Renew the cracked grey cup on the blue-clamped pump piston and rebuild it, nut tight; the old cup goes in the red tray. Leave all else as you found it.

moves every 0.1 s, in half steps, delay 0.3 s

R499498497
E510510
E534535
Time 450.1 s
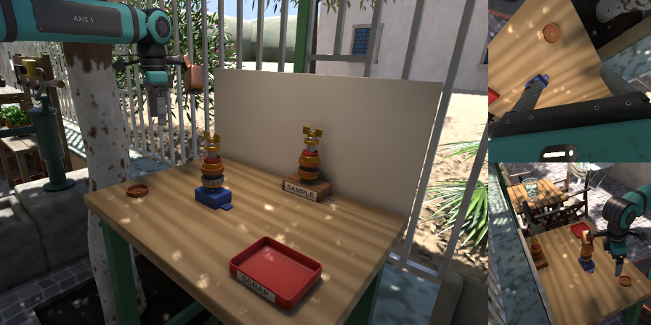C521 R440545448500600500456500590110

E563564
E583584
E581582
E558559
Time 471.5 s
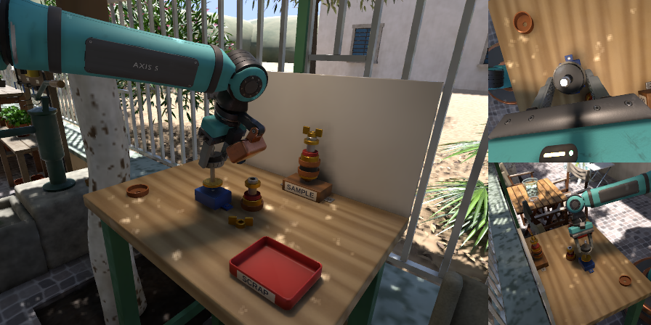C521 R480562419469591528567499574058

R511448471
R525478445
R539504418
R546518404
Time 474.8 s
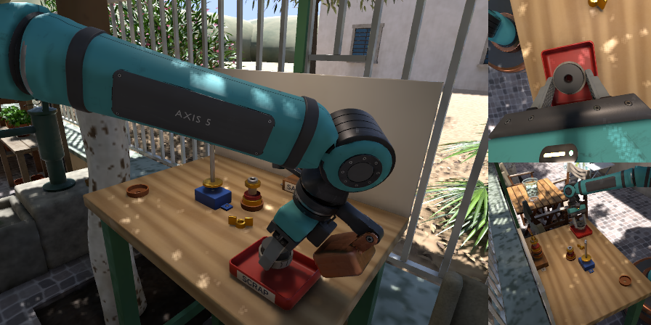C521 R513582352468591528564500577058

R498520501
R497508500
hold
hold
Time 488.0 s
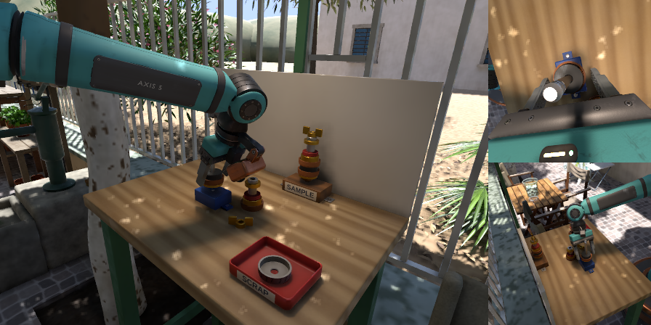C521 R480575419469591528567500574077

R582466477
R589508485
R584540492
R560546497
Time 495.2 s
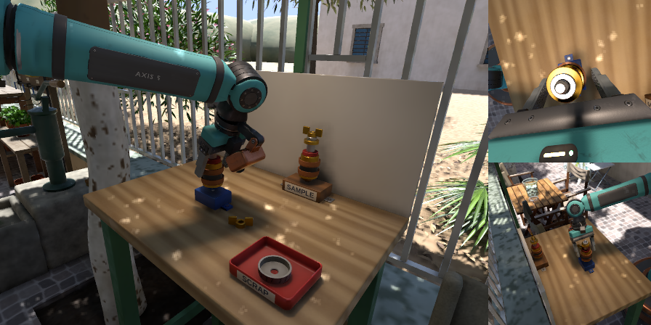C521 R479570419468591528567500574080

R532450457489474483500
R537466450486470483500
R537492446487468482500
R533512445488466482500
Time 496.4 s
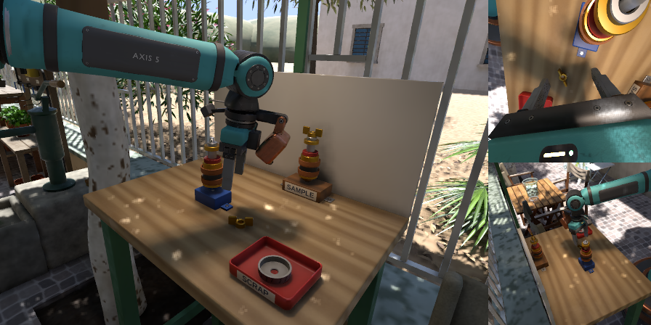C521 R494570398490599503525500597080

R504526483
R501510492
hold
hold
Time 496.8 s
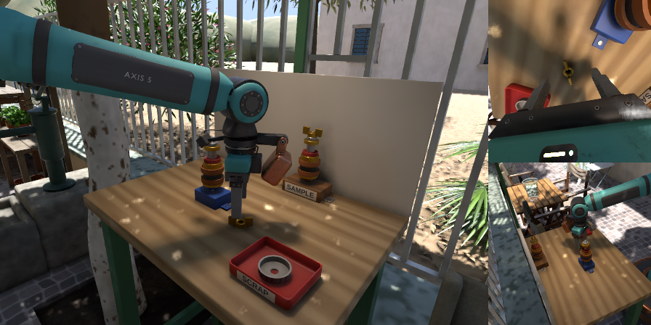C521 R497581391500600500512500599080

R498506500500500498465
R498516500
R498532500
R500540500
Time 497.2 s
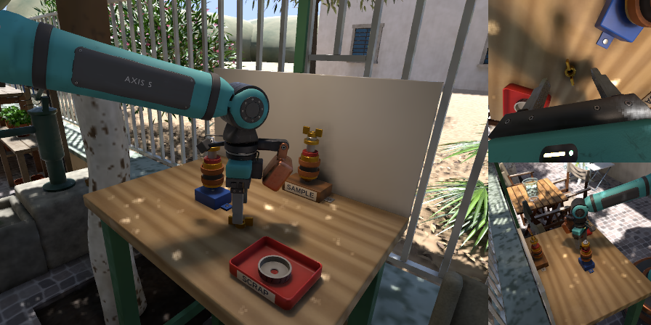C521 R498583390500600500511500599080

R500536500
R500524500
R498510500500502500500
hold
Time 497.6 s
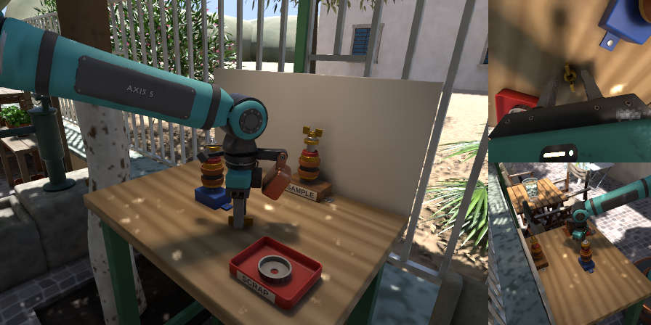C521 R498589390500600500511500599045

hold
hold
R500498500500500500468
hold
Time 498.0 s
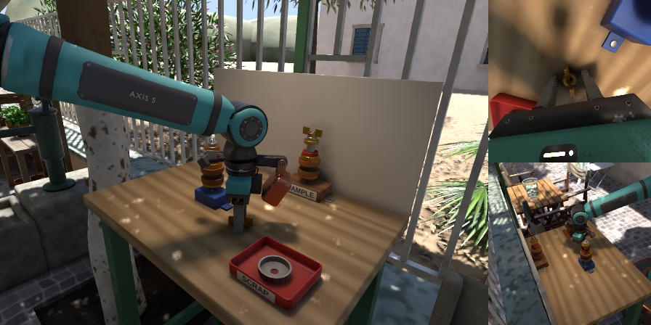C521 R498592390500600500512500599045

hold
R498498498
R498490498
R498474498
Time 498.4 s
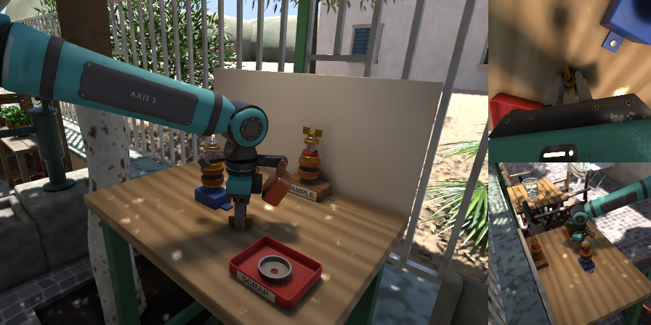C521 R498592391500600500512500599023

R498448500
R497420504
R493400507
R489390511
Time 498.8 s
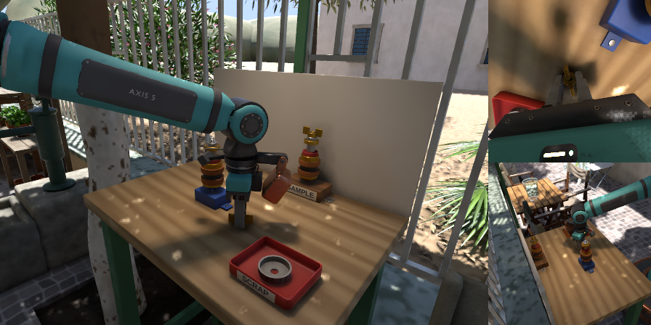C521 R498589390500600500512500599023

R486388518
R481388526
R474394537
R468402548
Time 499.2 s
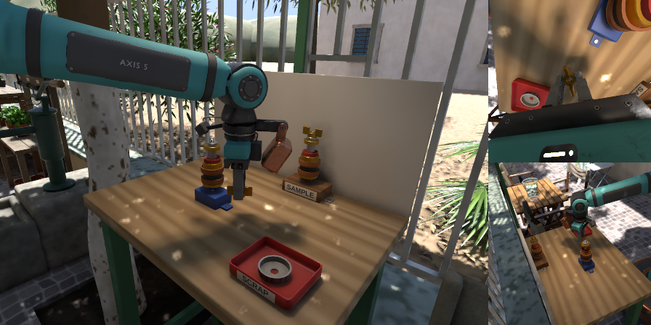C521 R497568393500600500512500599023

R459416559
R452430572
R447454581
R446478583
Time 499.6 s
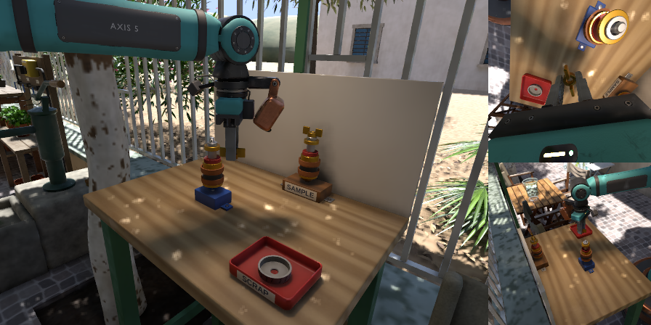C521 R492552400501600500512500599023

R452500570
R467510546
R483512522
R493506507
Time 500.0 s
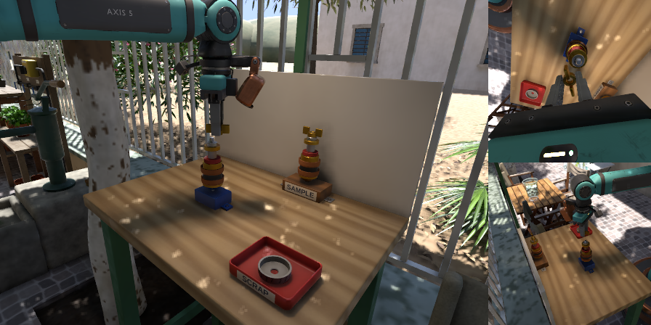C521 R483544415500600499512501599023

R496500500
hold
hold
R500504496
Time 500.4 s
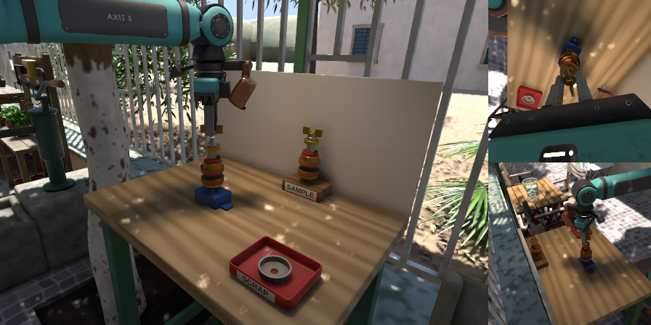C521 R479546419500600500512500599023

R499510494
R500514496
R498514498500506500500
R498508498500546500500
R498502498500590500500
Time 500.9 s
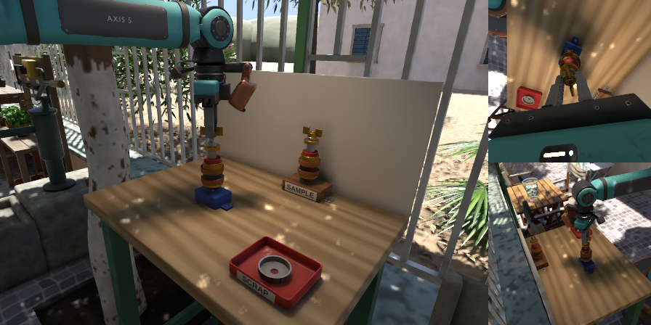C521 R479548419500600500512500599023

R498502498500620500500
R497502499500620500500
R498502497500582500500
R497502497500538500500
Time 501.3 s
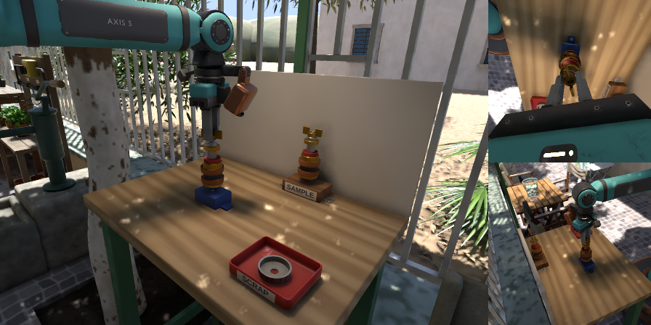C521 R480549419500600500547500588023

hold
hold
hold
R498498499
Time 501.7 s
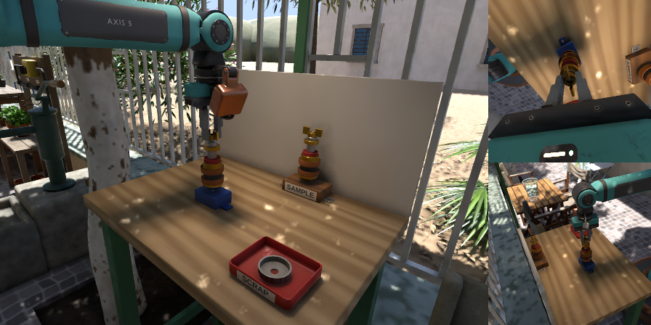C521 R480549419500600500581500558023

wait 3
R498498499500500500540
R498498499500500500540
R498498499500500500540
R500498497500500500525
hold
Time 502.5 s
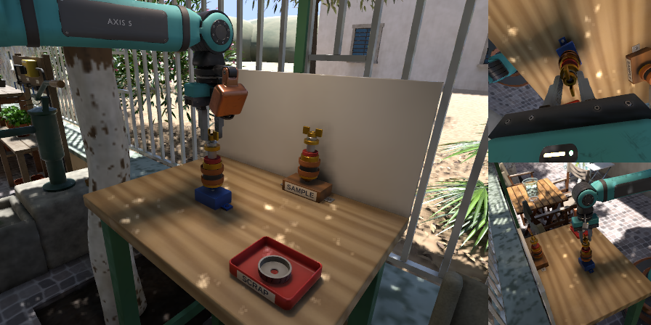C521 R480549419500600500581500558039

hold
R499492492500498500500
R503480472500492500500
R499474450500484500500
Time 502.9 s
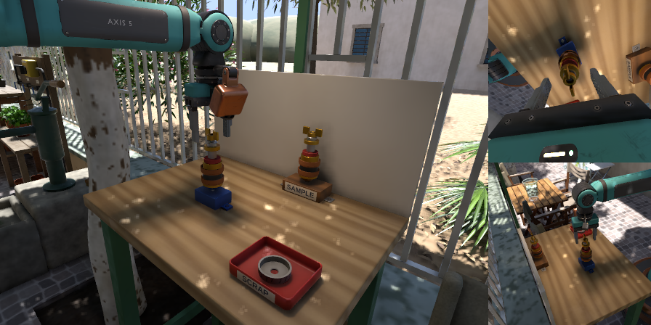C521 R480549419500600500581500558075

R485480429500480500500
R464492426500480500500
R440498447500480500500
R430498485500482500500
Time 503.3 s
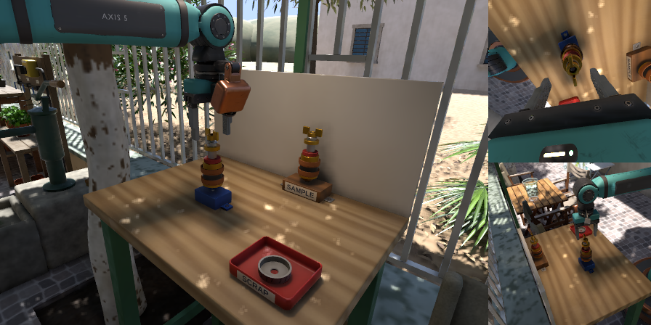C521 R480546413500600500577500563075

R431498534500480500500
R457500565500480500500
R506500571500480500500
R553500547500480500500
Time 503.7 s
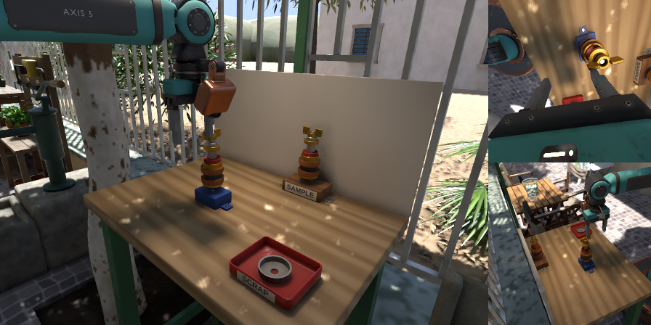C521 R470546406500600500569500572076

R584500499500480500500
R581500454500480500500
R548498422500480500500
R499498422500480500500
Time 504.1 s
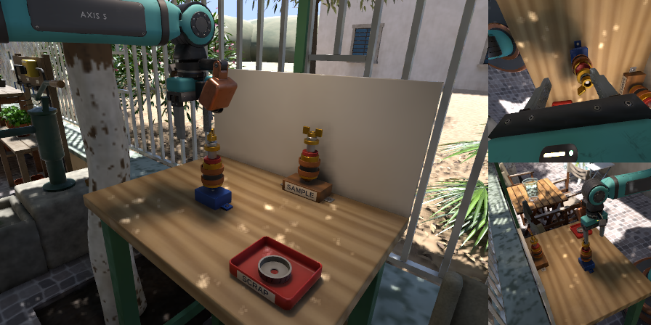C521 R472546417500600500559500581075

R448496448500482500500
R423498490499482498500
R429498537499480498500
R464500564500480500500
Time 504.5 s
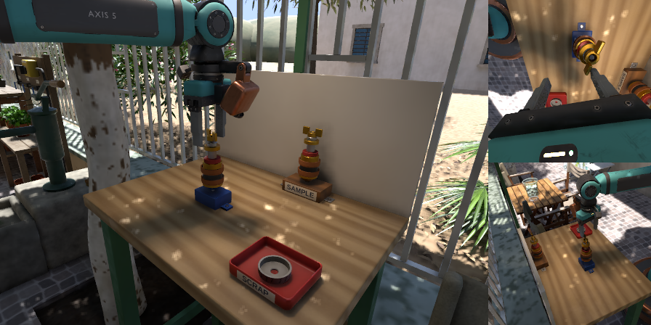C521 R479547405500600500547500588076

R519500568501480502500
R565500543501480502500
R591500498500480500500
R581500457502480499500
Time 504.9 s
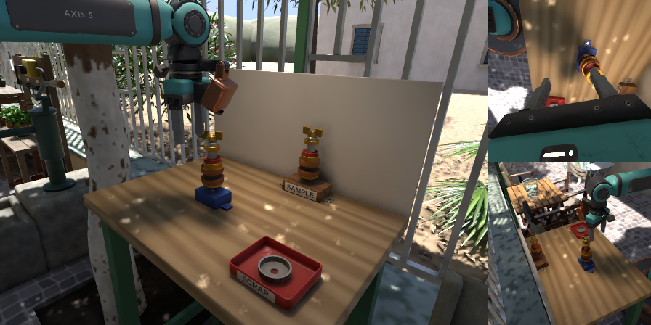C521 R469546411501600500536500593075

R541498428502480499500
R490496426502480500500
R439496454500480498500
R420498494500482498500
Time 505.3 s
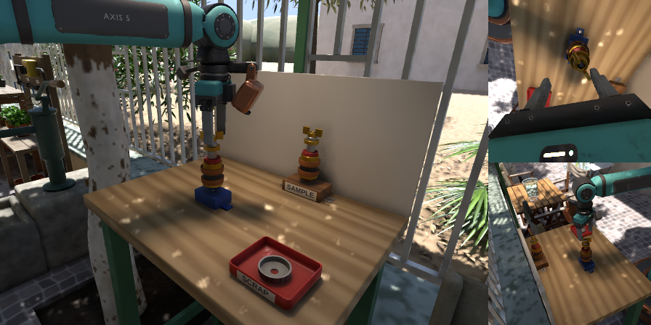C521 R484547410500600500523500597076

R433498538498480498500
R475500563498480500500
R532500567500480502500
R572502544500480502500
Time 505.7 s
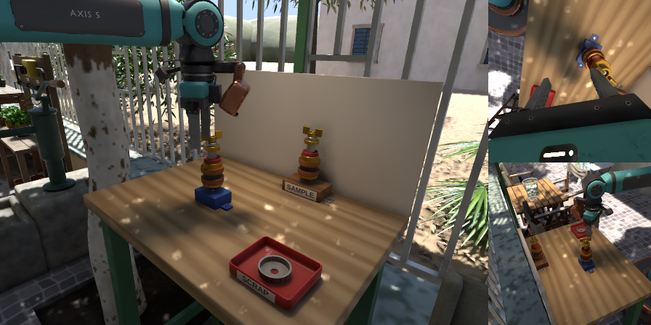C521 R473547405501600500509500600075

R592500502502480500500
R576500461502480500500
R531498429502482498500
R478496430500482498500
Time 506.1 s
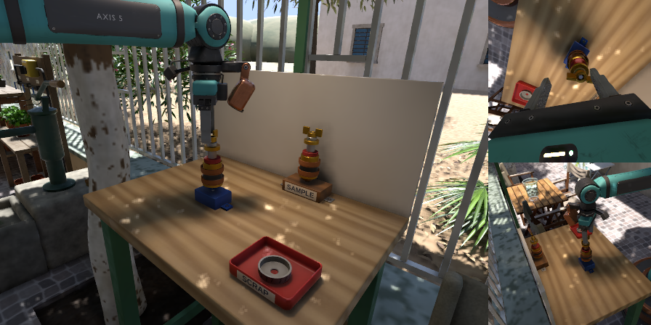C521 R483547414500600500495500600075

R431496454500480498500
R420498497498480500500
R440498542498480500500
R486500569500480500500
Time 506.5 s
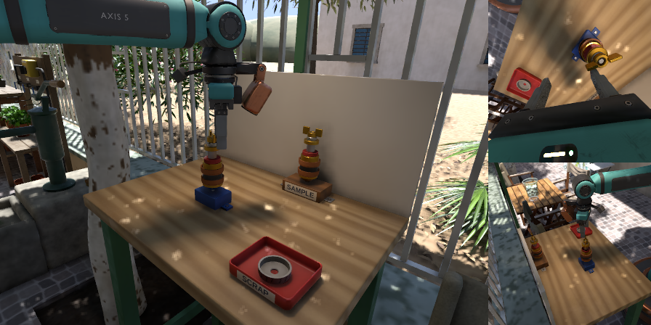C521 R483547403500600501483499599075

R543500568500480500500
R575500545501480502500
R571500516502480501500
R537502498502484501500
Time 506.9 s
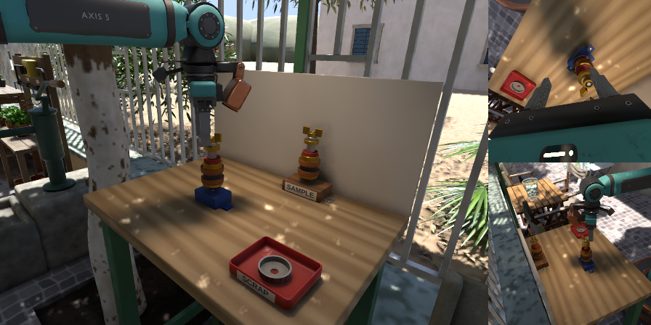C521 R477547411501600500472500596075

R490504503501490498500
R460510518
R452514525
R462514521
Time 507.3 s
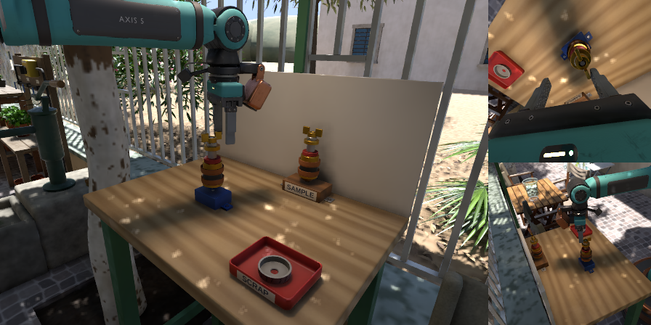C521 R487548415500600500461499592075

R480506511
hold
hold
hold
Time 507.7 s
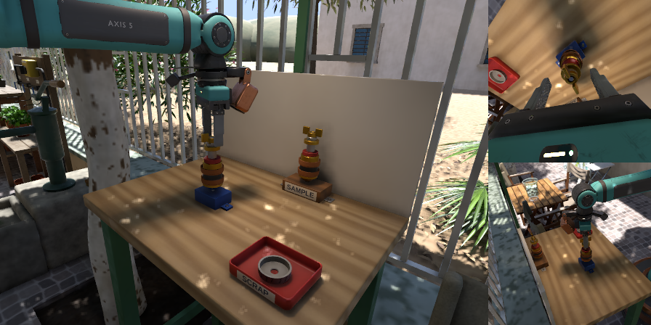C521 R480551419500600500460500591075

R499498497500500500460
R499498497500500500460
R499498497500500500460
R498498499500500500463
hold
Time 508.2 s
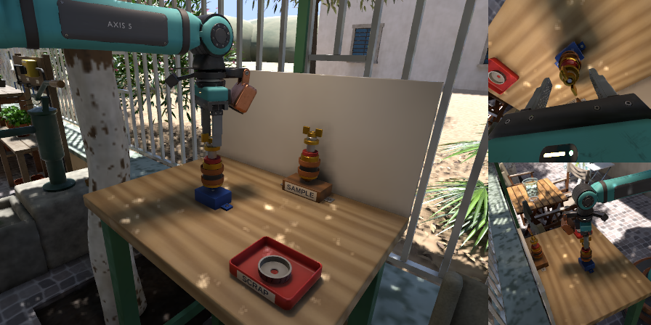C521 R480551419500600500460500591061

hold
R498498499500516500500
R498498499500558500500
R498498499500596500500
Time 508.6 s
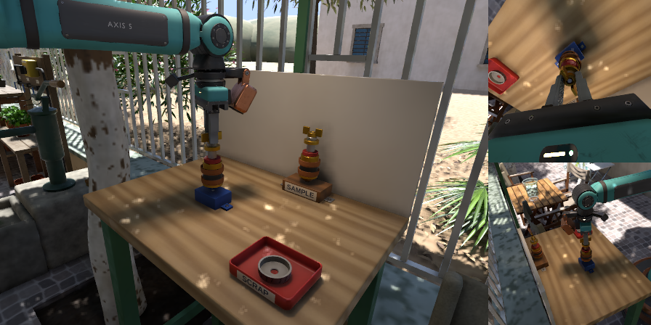C521 R480551419500600500460500591023

R499498498500618500500
R498498498500618500500
R498498498500610500500
R498498499500596500500
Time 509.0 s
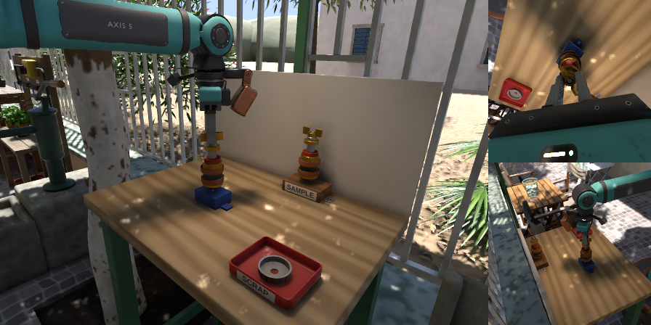C521 R480551419500600500500500600023

R498498496500580500500
R498498497500564500500
R499498496500556500500
R497498497500554500500
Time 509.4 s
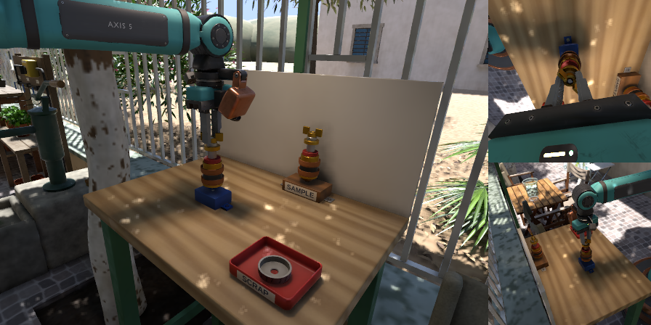C521 R480551419500600500563500578024

R497498498500556500500
R498498496499552502500
R497498496499542502500
R498498499500494500500
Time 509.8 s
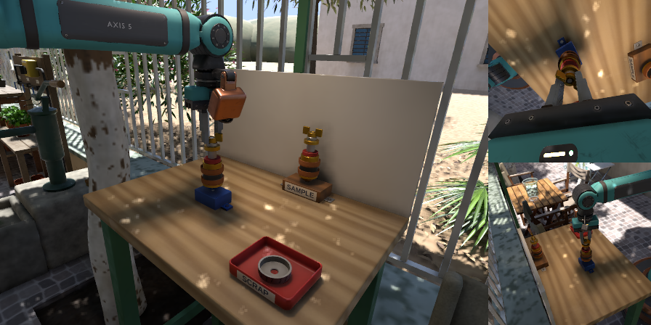C521 R480551419501600500586499551023

hold
hold
hold
hold
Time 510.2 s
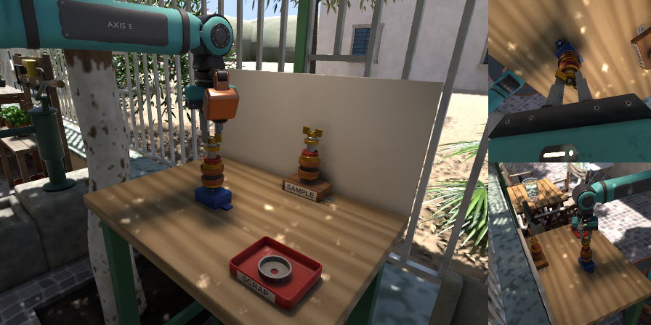C521 R480551419500600500592500540023

R499498497500498500540
R499498497500498500540
R498498499500498500540
R498498499500498500540
R498498499500500500540
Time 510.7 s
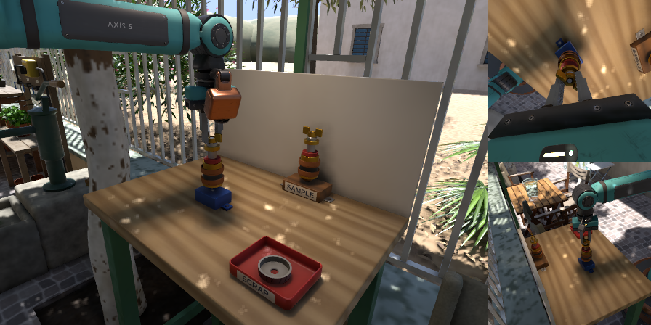C521 R480551419500600500591500542024

R499498497500500500525
hold
hold
R498494499
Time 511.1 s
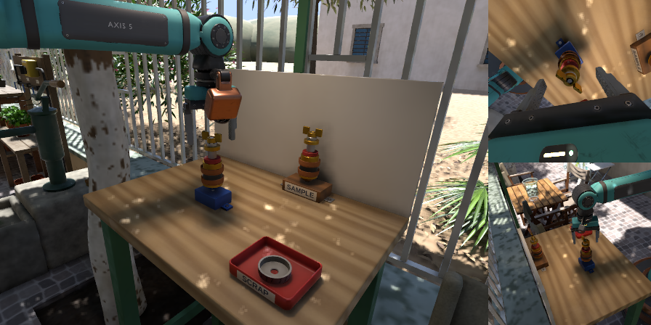C521 R480551419500600500590500543110

R496484498
R497468496
R502444486
R511424472
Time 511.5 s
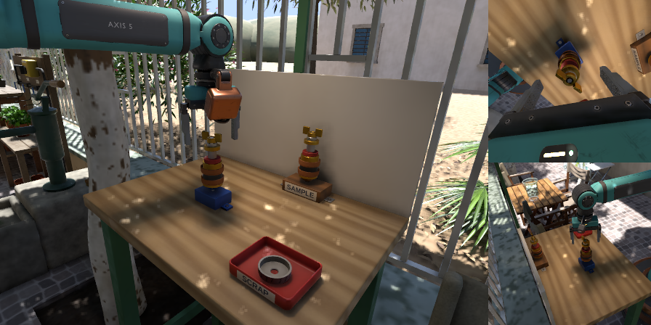C521 R480551419500600500590500543110

R519416456
R523422447
R520442452
R514462465
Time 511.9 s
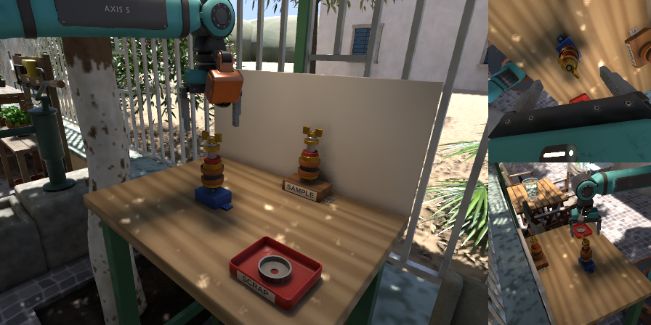C521 R481540416500600500590500543110

R507480481
hold
hold
hold
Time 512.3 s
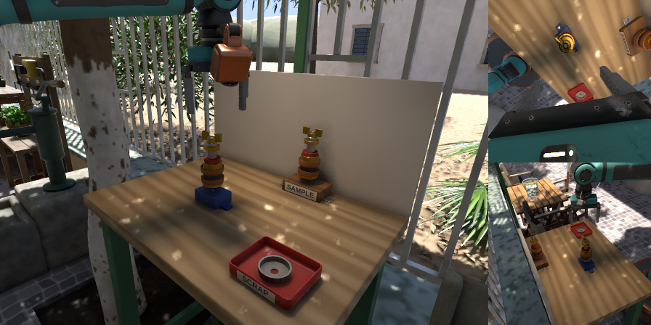C521 R485530408500600500590500543110

hold
hold
hold
hold
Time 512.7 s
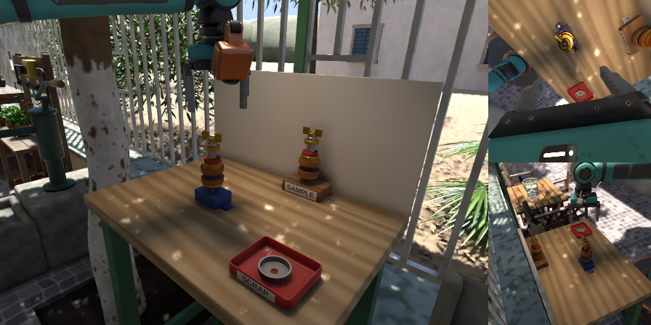C521 R485530408500600500590500543110

hold
hold
hold
hold
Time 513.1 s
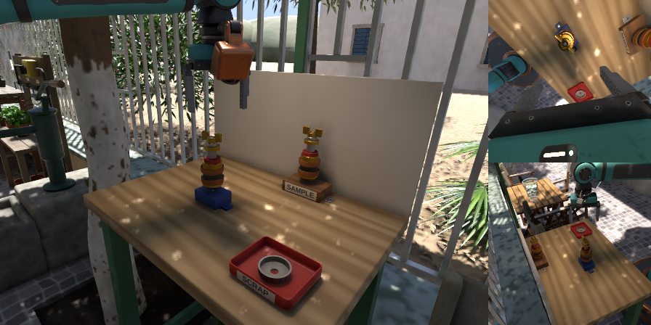C521 R485530408500600500590500543110

done
